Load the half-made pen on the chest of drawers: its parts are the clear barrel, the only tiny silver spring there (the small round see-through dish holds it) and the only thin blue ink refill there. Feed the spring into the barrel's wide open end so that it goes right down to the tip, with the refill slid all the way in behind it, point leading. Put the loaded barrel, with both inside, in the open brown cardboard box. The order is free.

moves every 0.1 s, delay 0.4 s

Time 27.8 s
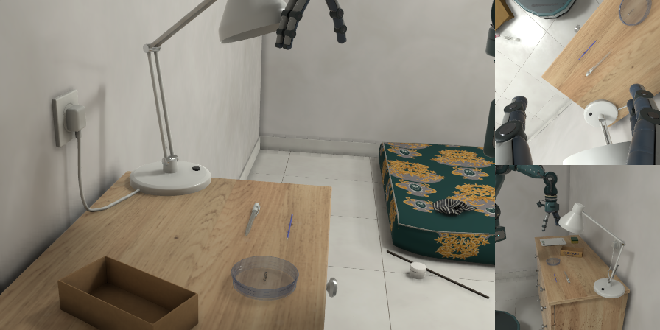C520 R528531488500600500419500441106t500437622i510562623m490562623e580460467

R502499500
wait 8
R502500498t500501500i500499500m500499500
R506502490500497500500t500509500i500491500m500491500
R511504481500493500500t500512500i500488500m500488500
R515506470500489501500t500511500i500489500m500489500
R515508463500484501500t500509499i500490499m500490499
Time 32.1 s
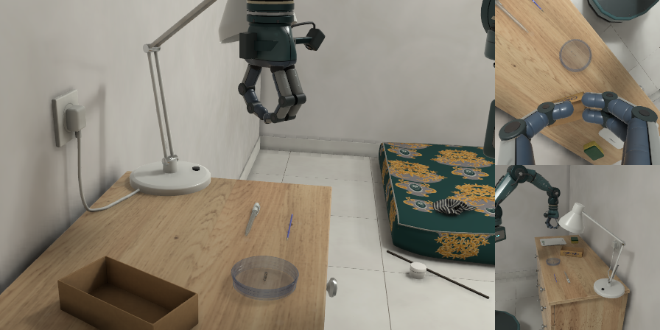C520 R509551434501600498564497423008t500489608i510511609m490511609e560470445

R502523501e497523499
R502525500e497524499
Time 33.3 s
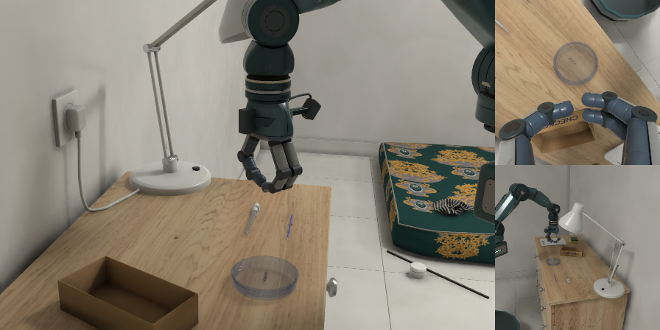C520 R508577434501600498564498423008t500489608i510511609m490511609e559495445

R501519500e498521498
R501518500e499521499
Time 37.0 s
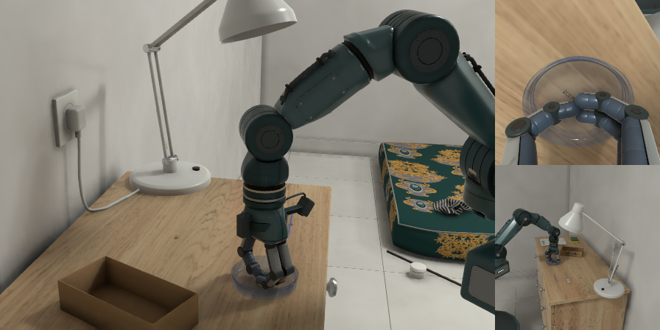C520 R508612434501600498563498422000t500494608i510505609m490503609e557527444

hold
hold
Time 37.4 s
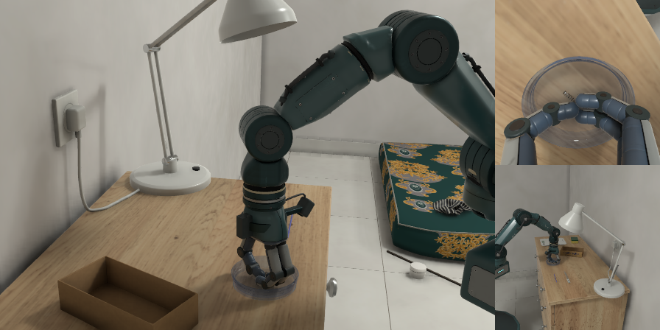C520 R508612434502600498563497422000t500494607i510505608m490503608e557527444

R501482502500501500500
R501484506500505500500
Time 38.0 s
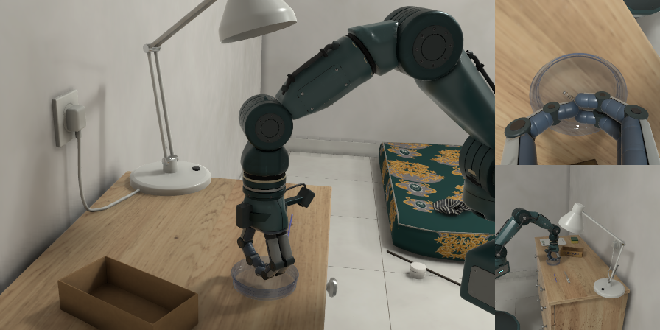C520 R508606435502600498562497421000t500494607i510505609m490503608e560525445

R502502543501550500500
R501501543501550500500
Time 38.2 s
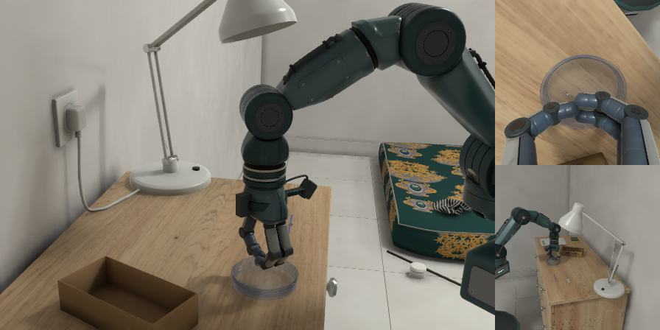C520 R508605441501600498541497409000t500494607i510505609m490503608e560524448

R501501542500551500500
R502502542500551500500
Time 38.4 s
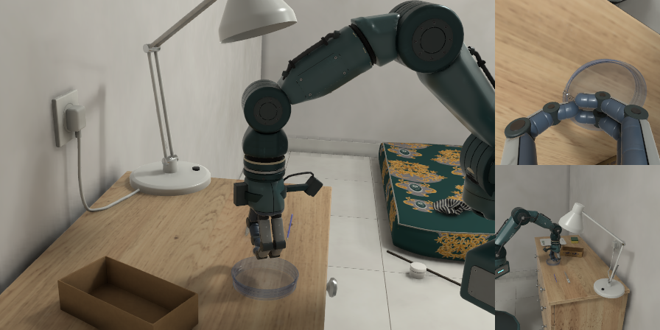C520 R508605447501600497516497401000t500494607i510505609m490503608e561524452

R502502543500551500500
R501501543500551500500
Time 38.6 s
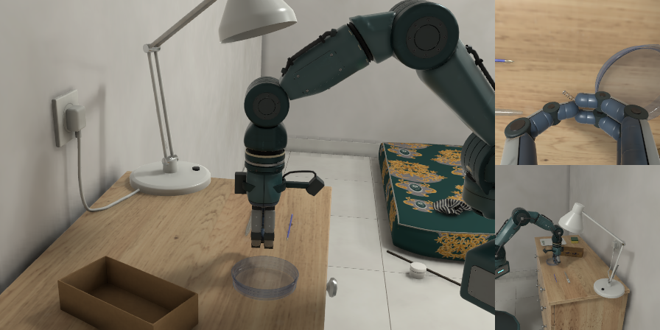C520 R508606459499600498469498405000t500494607i510505609m490503608e561524456

R501501542500550500500
R502502542501550500500
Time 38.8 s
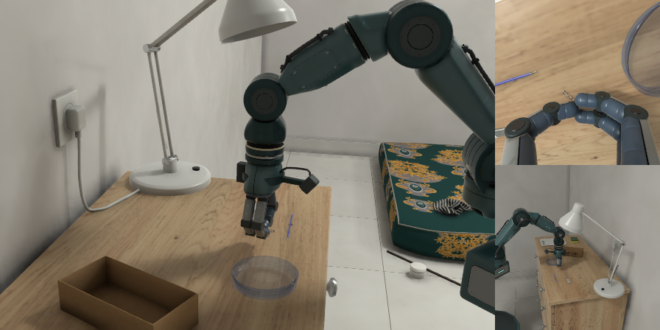C520 R508606468499600498435497424000t500494607i510505609m490503608e561524461

R502502542501551500500
R501501542500550500500
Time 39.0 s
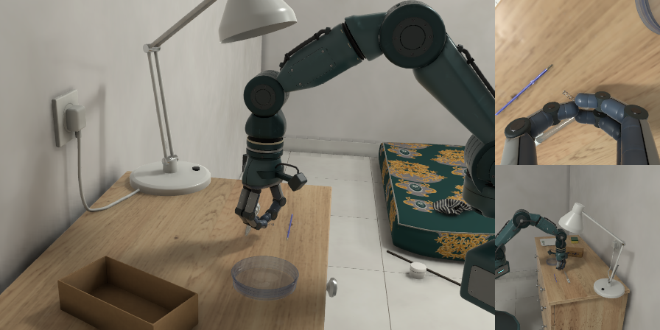C520 R508607475498600498416497446000t500494607i510505609m490503608e560526465

R501501541500549500500
R502501538500546500500
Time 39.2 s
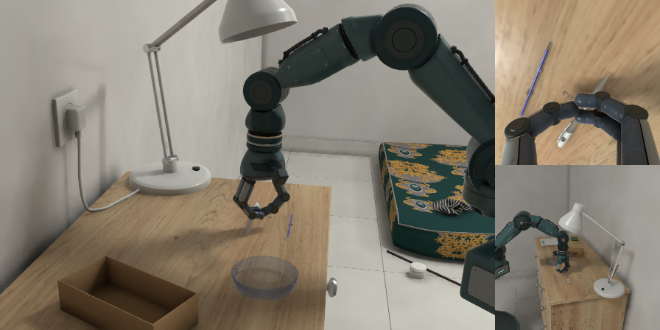C520 R508607487498600499401498490000t500494607i510505609m490503608e560527469

R502501531501537500500
R501501522501526500500
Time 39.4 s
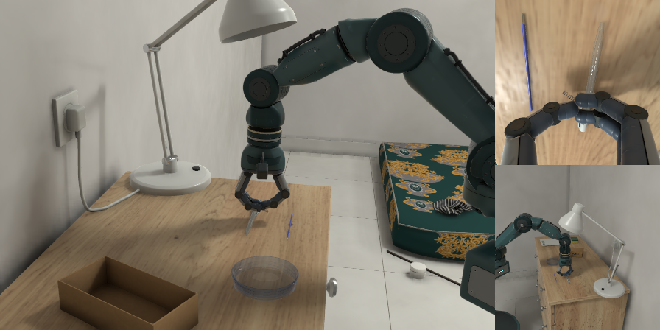C520 R508608494498600499402498519000t500494607i510505609m490503608e559530474

R501500511500514500500
R501499503
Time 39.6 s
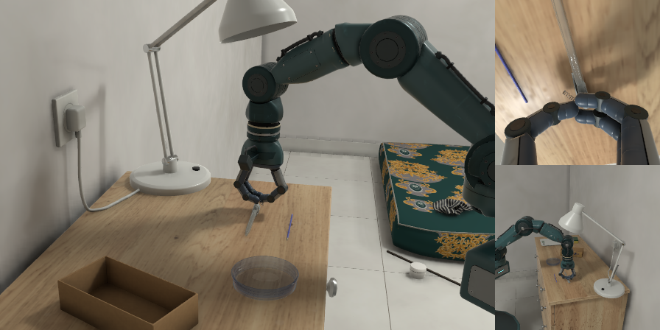C520 R508608505498600500420499559000t500494607i510505609m490503608e558534478

R501499499501500501500
R501499499
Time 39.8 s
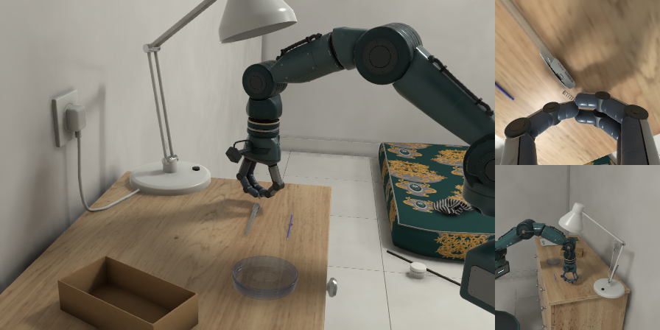C520 R509608509499600501431499572000t500494607i510505609m490503608e557536481

hold
R501500499
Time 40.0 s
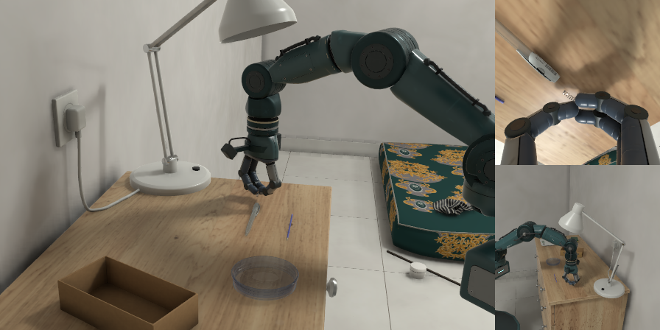C520 R509609511499600500437499578000t500494607i510505609m490503608e557537481

R501503498
R501506496
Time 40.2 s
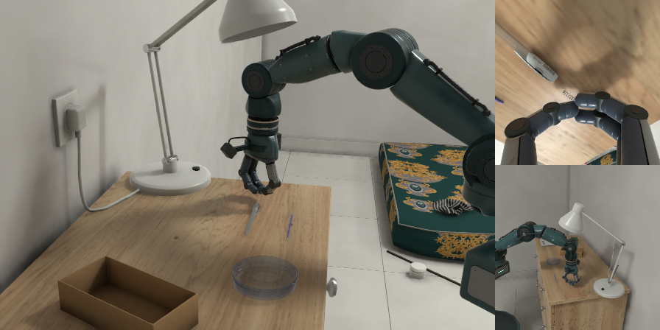C520 R508608511498600501437498577000t500494607i510505609m490503608e557536481

R502508496
R502507496499501500500
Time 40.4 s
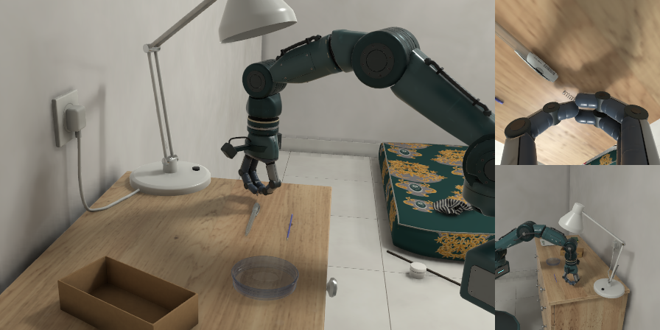C520 R508609511498600501437498577000t500494607i510505609m490503608e557536481

hold
hold
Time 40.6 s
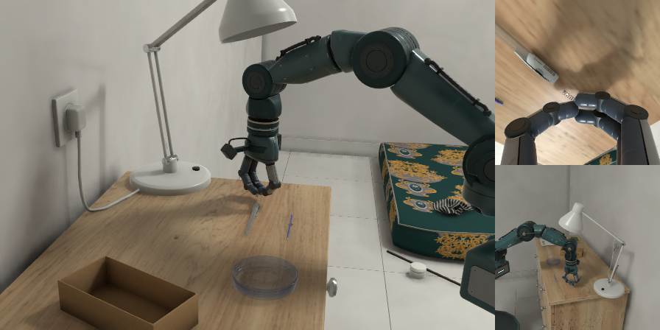C520 R508610510498600501437498577000t500494607i510505609m490503608e557536481

R501499500
hold
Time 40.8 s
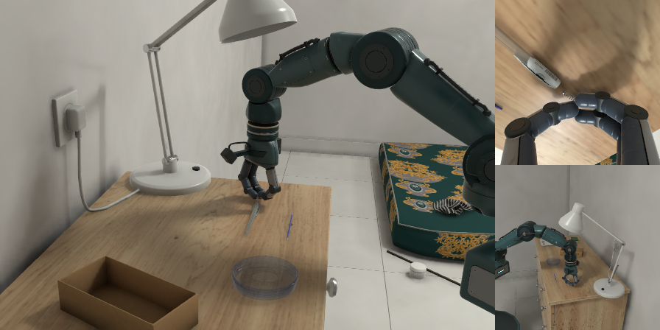C520 R509612510498600501437498577000t500494607i510505609m490503608e557537481

hold
R501499499
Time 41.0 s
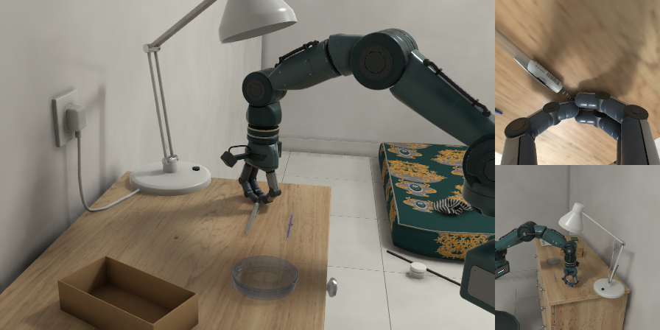C520 R509612509498600500437499578000t500494607i510505609m490503608e557537481

R501500498
R501500496
R501499495
R501499495
R501499495
